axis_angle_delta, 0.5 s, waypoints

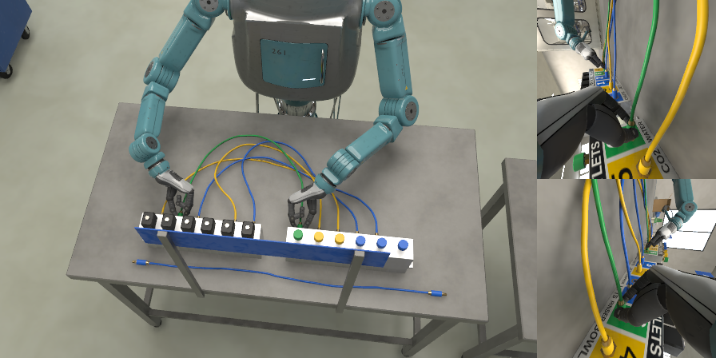R 599 -284 50, 76 1 -65, -1 100 0, 4, tips 15 33 124, 16 59 126, 7 45 62. L 594 71 49, 75 1 -66, -1 100 1, 3, tips 16 -34 124, 16 -60 125, 7 -45 63. Base. Camera 1147 112 1427, -45 -10 -89, -13 99 -4

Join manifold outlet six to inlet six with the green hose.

right position: 1.0 -0.2 0.0; rotation: 0.09 -0.17 0.98 2.4; gripper: 0.0; thumb: 0.3 3.1 -1.4; index: 0.6 -3.0 -1.5; middle: 0.0 0.0 0.1
left position: 1.0 0.1 0.0; rotation: -0.16 0.41 -0.90 1.1; gripper: 0.0; thumb: 0.3 -3.2 -1.5; index: 0.6 3.1 -1.6; middle: 0.0 0.0 0.1
base: 0.0 0.0 0.0
